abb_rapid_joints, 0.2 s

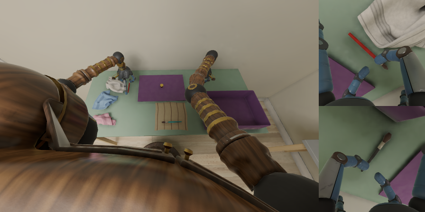R joints -31 59 69 51 -54 -85 -108, 843 -143 874, -1 0 -100, -5 100 0, 26, tips 0 -23 163, 146 0 157, 0 23 163, -146 0 157. L joints 69 63 -97 82 64 -80 -54, 660 514 848, 0 -1 -100, -31 95 0, 25, tips 0 22 163, 144 0 160, 0 -22 163, -146 0 157. Torso joints 456. Base. Head 17 63. Camera 99 23 1680, 43 13 -89, 29 -96 0
T_ROB_R: MoveAbsJ [-31.3,59.3,68.7,50.8,-53.5,-85.4,-108.0], vmax, fine, tool0;
T_ROB_R: g_MoveTo 26.0;
T_ROB_R: Set_thumb [0.0,-22.7,162.9];
T_ROB_R: Set_index [146.2,0.0,157.1];
T_ROB_R: Set_middle [0.0,22.8,162.8];
T_ROB_R: Set_ring [-145.7,0.0,157.5];
T_ROB_L: MoveAbsJ [69.3,62.8,-97.3,82.4,63.7,-79.9,-54.4], vmax, fine, tool0;
T_ROB_L: g_MoveTo 24.8;
T_ROB_L: Set_thumb [0.0,22.2,162.6];
T_ROB_L: Set_index [143.6,-0.1,159.8];
T_ROB_L: Set_middle [0.0,-22.2,162.5];
T_ROB_L: Set_ring [-146.3,0.0,157.1];
Set_torso [455.7];
Set_base [0.0,0.0,0.0];
Set_head [17.1,63.0];

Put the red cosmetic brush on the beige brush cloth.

T_ROB_R: MoveAbsJ [-31.5,58.2,69.0,51.2,-52.9,-84.7,-107.6], vmax, fine, tool0;
T_ROB_R: g_MoveTo 26.3;
T_ROB_R: Set_thumb [0.0,-22.9,162.7];
T_ROB_R: Set_index [146.0,0.0,157.3];
T_ROB_R: Set_middle [0.0,22.8,162.4];
T_ROB_R: Set_ring [-145.5,0.0,157.4];
T_ROB_L: MoveAbsJ [69.0,62.4,-97.3,81.5,63.5,-79.4,-55.0], vmax, fine, tool0;
T_ROB_L: Set_thumb [0.0,22.3,162.6];
T_ROB_L: Set_index [146.6,-0.1,156.9];
T_ROB_L: Set_middle [0.0,-21.4,162.4];
T_ROB_L: Set_ring [-146.1,0.0,157.2];
